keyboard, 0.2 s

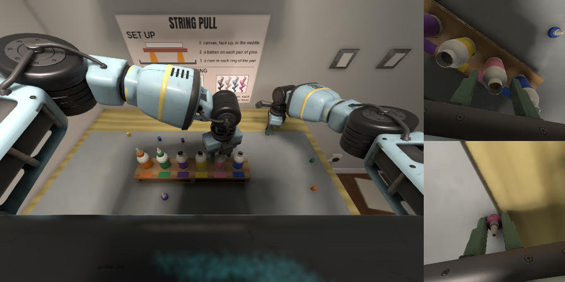R 287 525 501, -2 100 -1, 24 1 97, 24. L 31 420 279, 0 100 3, 93 -1 36, 51. Base. Head 0 50. Camera 1408, 0 77 64, 100 0 0

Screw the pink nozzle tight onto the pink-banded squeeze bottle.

R> x4
